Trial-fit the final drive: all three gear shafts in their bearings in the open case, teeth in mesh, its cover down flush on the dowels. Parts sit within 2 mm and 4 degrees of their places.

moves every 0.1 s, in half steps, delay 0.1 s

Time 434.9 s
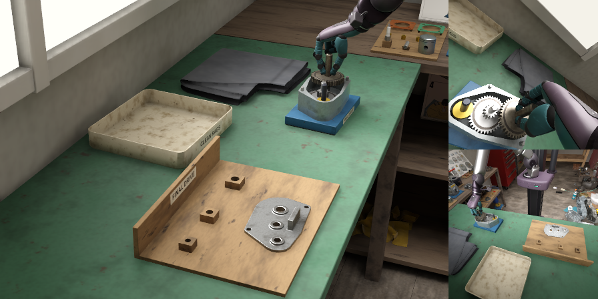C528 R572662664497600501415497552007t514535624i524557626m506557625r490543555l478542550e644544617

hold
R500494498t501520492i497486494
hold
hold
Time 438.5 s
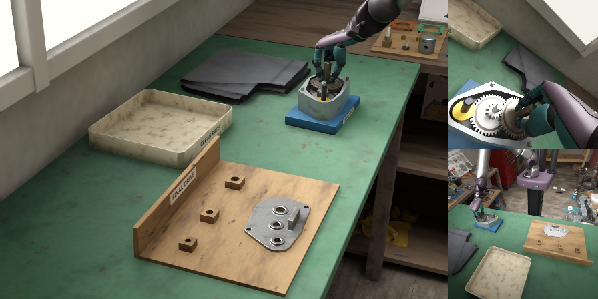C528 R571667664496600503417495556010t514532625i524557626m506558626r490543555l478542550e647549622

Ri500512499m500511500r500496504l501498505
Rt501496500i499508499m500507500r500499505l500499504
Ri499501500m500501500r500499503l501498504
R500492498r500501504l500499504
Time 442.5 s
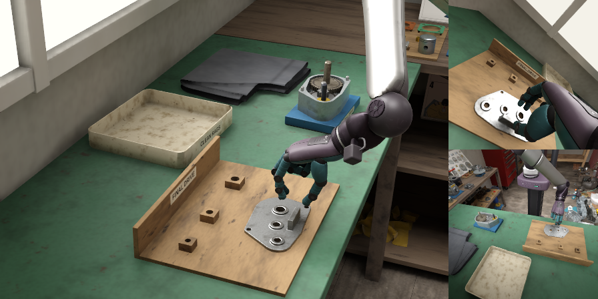C528 R540670528485599506409483538029t515525624i524568625m506568625r490540566l478539560e577566583

R502500500
hold
hold
R502498500
hold
hold
R502496502
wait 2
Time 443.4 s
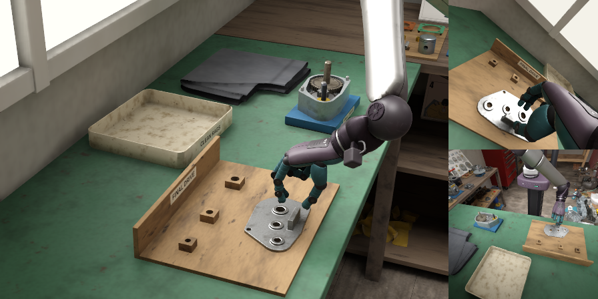C528 R539671527485599506408484537029t515525624i524568625m506568625r490540566l478539560e577567583

hold
R504510502
R504524502t501505499i500497499m500498499l501500499
R504538502t500503500i500498500m501498500l501500500
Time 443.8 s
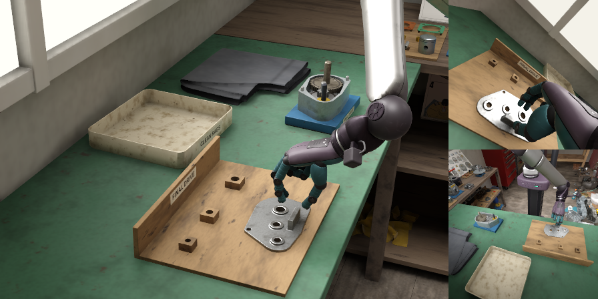C528 R539671527485599506409484537028t515525624i524568625m506568625r490540566l478539560e577567583

R504546500500498502500t501506499i500497499m500498499l500500499
R504542502t501510498i499495499m500495499r500500497l500500498
R504534500t500501500i500499500m500499500r500500501l500501500
R502518500t499496501i500502501m500501501r500500501l500500501
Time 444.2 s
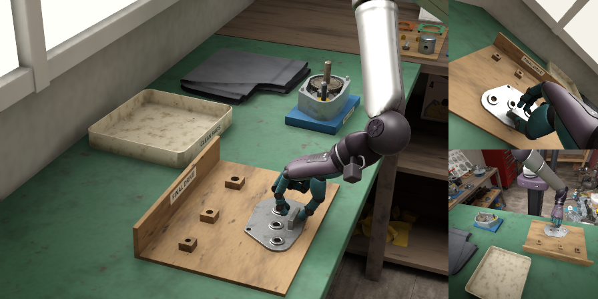C528 R540679527484599506408483536015t516534623i523563624m506564624r490540564l479539558e574572581

R502508500
hold
hold
hold
Rt501513499i498494500m498493500
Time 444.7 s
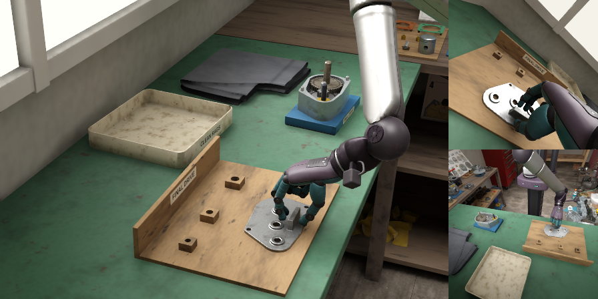C528 R540681527484599506408483536023t515528624i523566625m506566625r490540566l478539559e573574581

Rt501513500i498492499
Ri498491499m498492500
Rt501507499i499490497m500491498
Rt501510498i499489497m500491498
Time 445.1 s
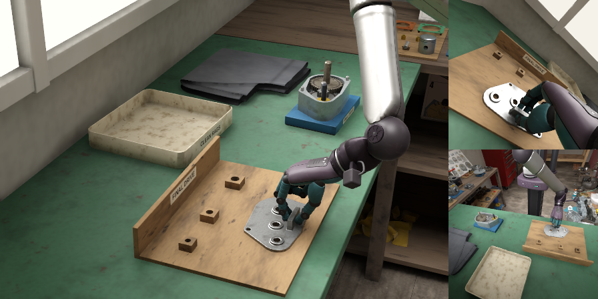C528 R540681527484599506408483536007t516537625i521559625m504559626r490540566l478539559e573574581

Rt501513496i499489496m501490497
Rt501517494m501489495
hold
Rt500518494
Rt500520493
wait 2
R502492500
R502484500
R502468500e512480509
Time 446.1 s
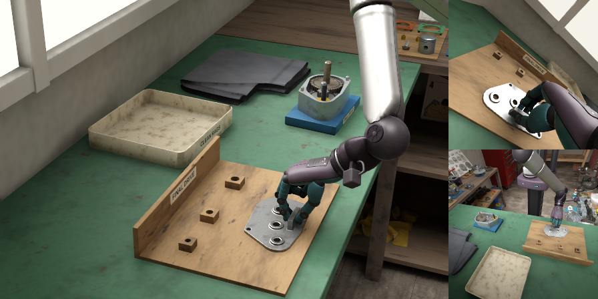C528 R540680527484599506408483536005t515538625i521558625m504557626r490540566l478539559e573574581

R502452502e519468511
R502448502e521466511
R502452502e522466509
R502468500e514478505
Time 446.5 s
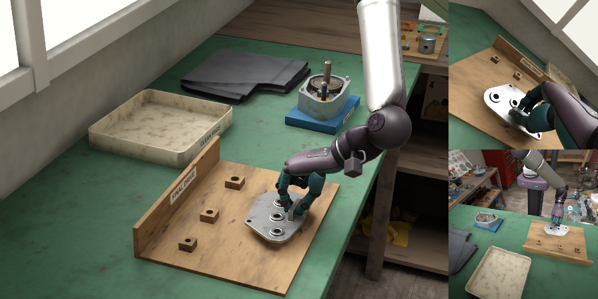C528 R540674527484599506408483536005t515538625i521558625m504557626r490540566l478539559e576569582

Re506490500
hold
hold
hold
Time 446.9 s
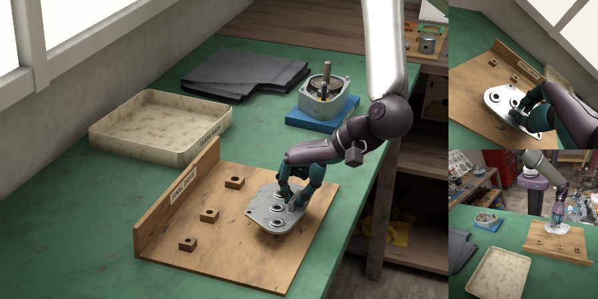C528 R540671527484599506408483536005t515538625i521558625m504557626r490540566l478539559e577567583

R505488510
R509478523
R517468547
R524464571502502502500
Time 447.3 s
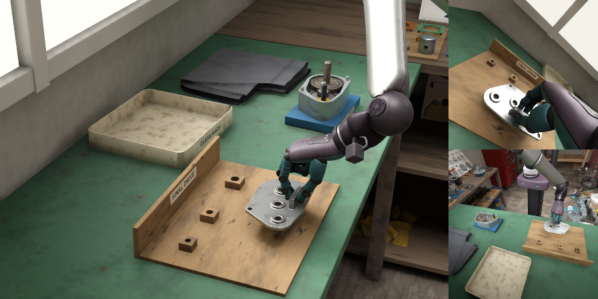C528 R540670528484599506408483536005t515538625i521558625m504557626r490540566l478539559e578565584

R531464596e568452568
R534466610
R535466618
R539468622
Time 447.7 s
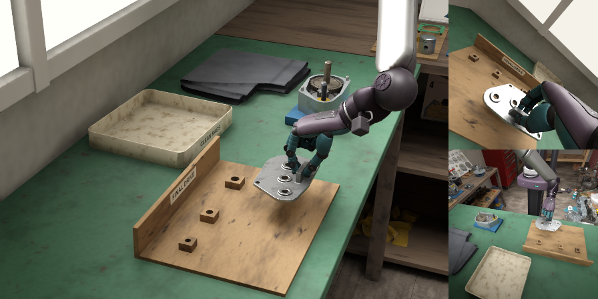C528 R545664545484598507409482537005t515538625i521558625m504557626r490540566l478539559e589557594

R539468626502502502500e623444563
R541470631e631446556
R540470633e640448544
R540470633e645448528
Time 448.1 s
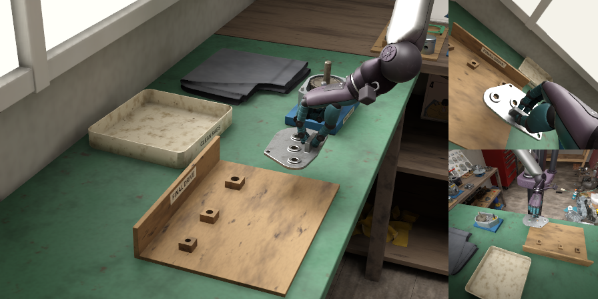C528 R551659566483598507409481537005t515538625i521558625m504557626r490540566l478539559e609547606

R542470633502502502500e643454514
R543470631e640460502
R542468633e633468492
R540470633e623474487
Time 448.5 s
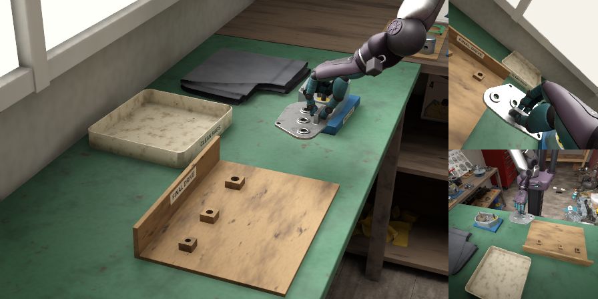C528 R557654589482598508409481538005t515538625i521558625m504557626r490540566l478539559e633539609

R540468633500502502500e613484486
R540470633e601492488
R541470631502502502500e591500491
R541472629e580506495
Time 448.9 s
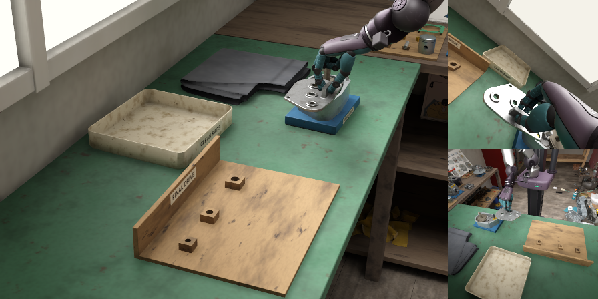C528 R564649611482598508410480539005t515538625i521558625m504557626r490540566l478539559e653536607

R539474622502502502500e570512500
R537478618e558516505
R536482612e547520511
R532488606502502500500e539522516
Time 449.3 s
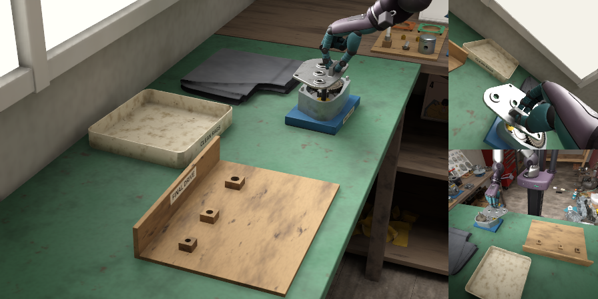C528 R570645632481598508410480539005t515538625i521558625m504557626r490540566l478539559e665537607

R529496596e533526522
R525504584502502502500
R520514563
R514518541
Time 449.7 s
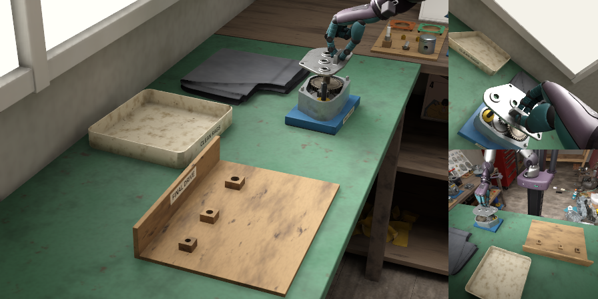C528 R574645647481598509411479540005t515538625i521558625m504557626r490540566l478539559e671541610

R507514518
R504508506
hold
hold
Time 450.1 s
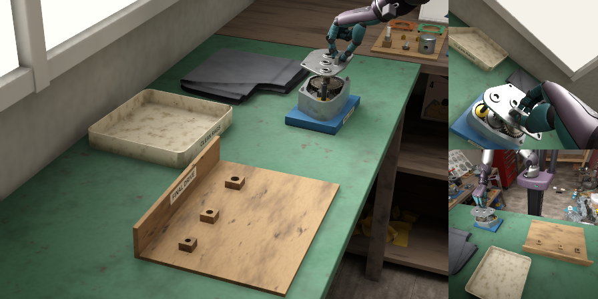C528 R576648652481598509411479540005t515538625i521558625m504557626r490540566l478539559e674545614

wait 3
R500496496
hold
hold
R500500494
R500502494500498500500
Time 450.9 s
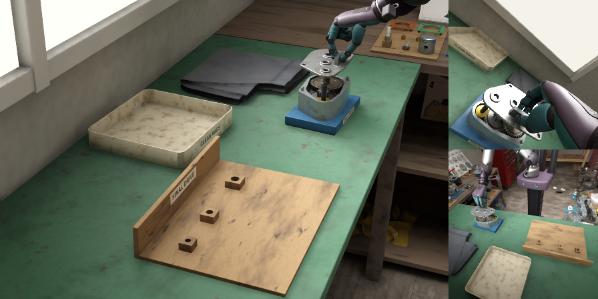C528 R576648652481598509411479540005t515538625i521558625m504557626r490540566l478539559e673546614

hold
R500502496
R500508498
R500518498
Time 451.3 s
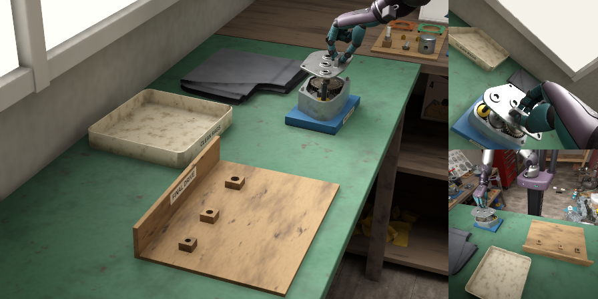C528 R576649651481598509410479539005t515538625i521558625m504557626r490540566l478539559e673546615

R500526498
R502532498
R502534498
R502536496
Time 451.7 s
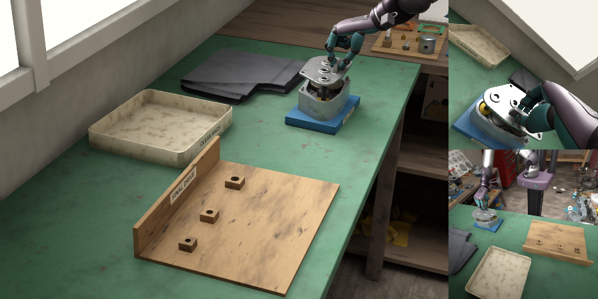C528 R575654652481598509410479539005t515538625i521558625m504557626r490540566l478539559e674549618

R502536498
R500536496
R500534498
R500528496
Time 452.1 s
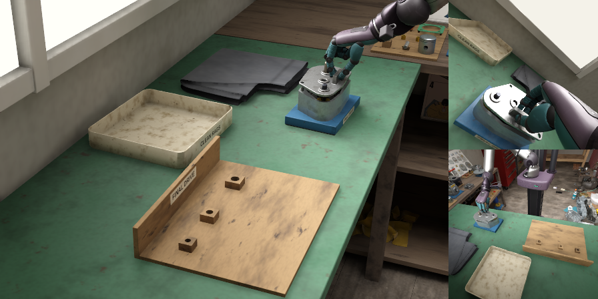C528 R576660652481598509410479539005t515538625i521558625m504557626r490540566l478539559e674555623

R502518496
R500508496
hold
hold
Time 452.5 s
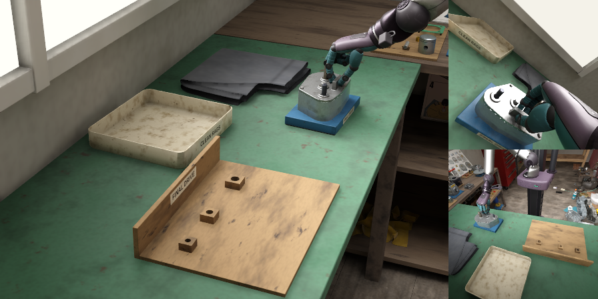C528 R576664652481598509410479539005t515538625i521558625m504557626r490540566l478539559e675559626

R500500496t498503498i500492497m500492496
Rt499501500i500497499m500497499
Rt500499500i500501500m500501500
Rt501498500i499504500m500504500
Rt501497499i499506500m500506500
Rt501488499i501513500m501511499
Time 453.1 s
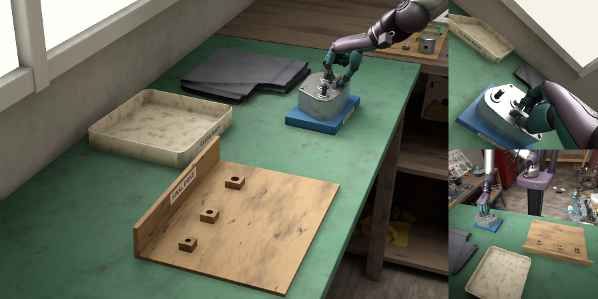C528 R575664651481598509410479539009t514535626i521559625m504558626r490540566l478539559e675559626

Rt500491499i502508500m501507499
Ri503502501m502504500
R500496498t500499500i501499501
R500486498t500501500i502499500
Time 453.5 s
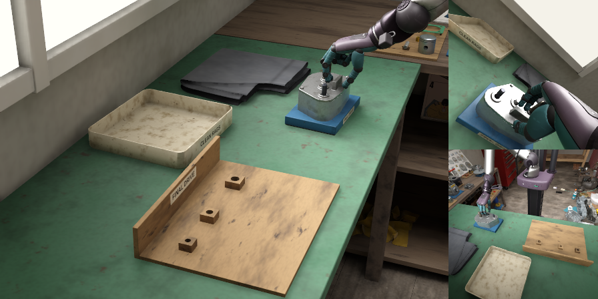C528 R576664651481598509410479539027t515526624i522568625m505568625r490540566l478539559e675559626

R500474498i501500500
R502452498
R506432496
R512416495
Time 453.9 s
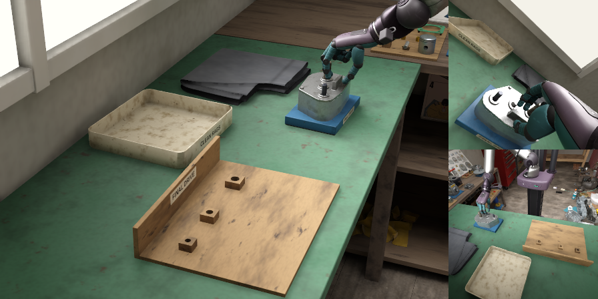C528 R576660651481598509410479539026t515526624i524567625m506568626r490540566l478539559e675556623

R519410491
R529408486
R537408482
R543412478
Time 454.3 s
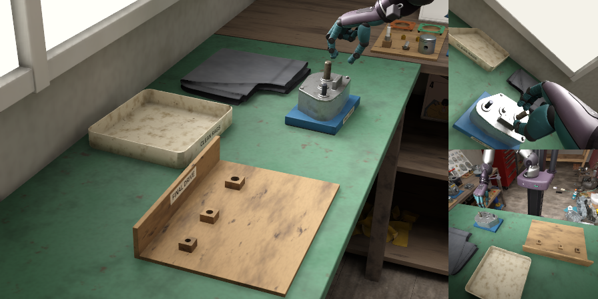C528 R578646650481598509410479539026t515526624i524567626m506568626r490540566l478539559e676544611

R545420479
R537436482
R527454488
R514474493
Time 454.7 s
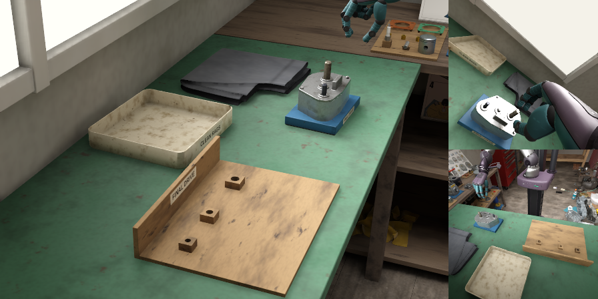C528 R585633647481598510411479539026t515526624i524567626m506568626r490540566l478539559e681535596

hold
hold
hold
hold
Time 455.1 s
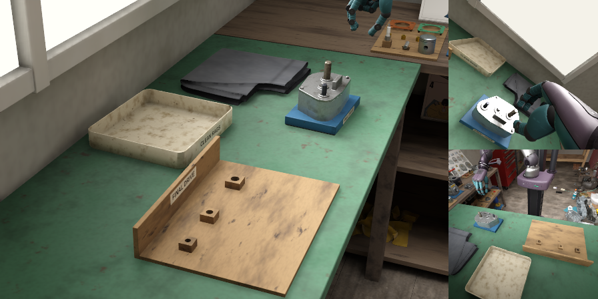C528 R587629646481598509410479539026t515526624i524567626m506568626r490540566l478539559e682534592

hold
R500500500
R500502500
hold
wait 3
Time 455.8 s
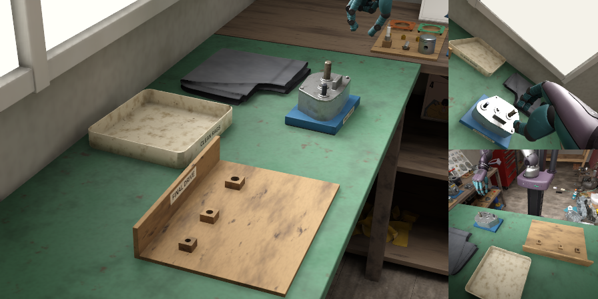C528 R587629646481598509410479539026t515526624i524567626m506568626r490540566l478539559e682534592

hold
hold
hold
hold
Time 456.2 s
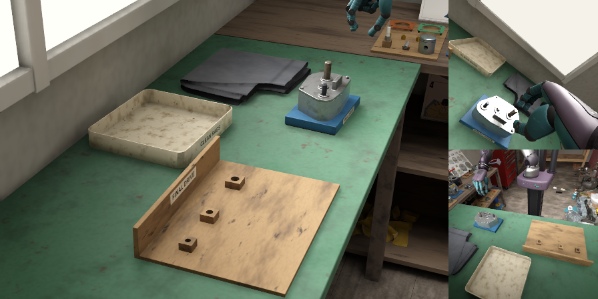C528 R587629646481598509410479539026t515526624i524567626m506568626r490540566l478539559e682534592

hold
hold
hold
hold
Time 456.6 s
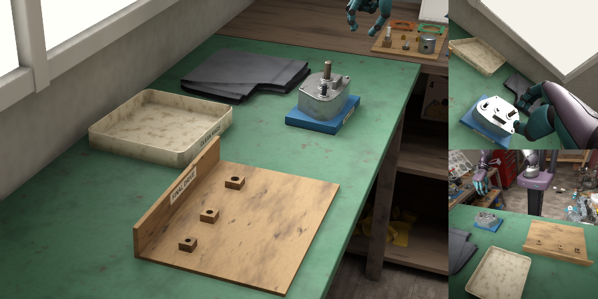C528 R587629646481598509410479539026t515526624i524567626m506568626r490540566l478539559e682534592

done
